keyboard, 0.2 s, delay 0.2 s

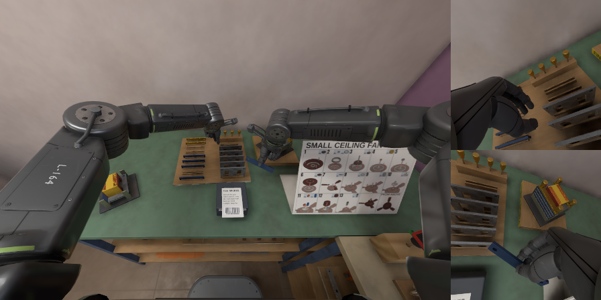R 139 452 369, -29 90 -32, 48 43 77, 1, tips 13 32 104, 21 45 106, 6 46 105, -8 36 47, -19 35 42. L -35 464 508, 14 99 -8, 29 -12 -95, 14, tips 13 -26 104, 20 -53 105, 5 -53 105, -8 -34 55, -18 -33 50. Base. Head 0 46. Camera 1464, 0 72 70, 100 0 0

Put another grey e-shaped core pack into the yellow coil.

R> x1 L> d18 f2 w8 i1 e4 j2
